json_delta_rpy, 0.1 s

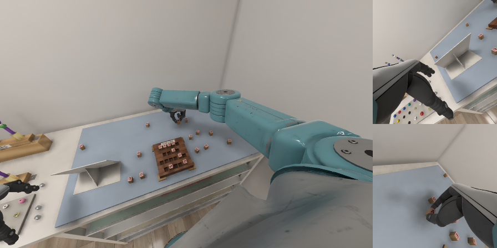R 585 -313 54, 1 0 -100, -3 -100 0, 5, tips 15 32 124, 16 59 126, 7 44 68. L 428 256 160, 0 0 -100, -98 20 0, 96, tips 15 12 123, 21 -106 124, 4 -106 125. Base. Head -35 45. Camera 126 -46 552, 58 -41 -71, -57 -82 0

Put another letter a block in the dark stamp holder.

{"right": {"position": {"x": -10.6, "y": 10.8, "z": 6.3}, "rotation": {"roll": 0.2, "pitch": 0.1, "yaw": 5.8}, "grip": 0.00}}
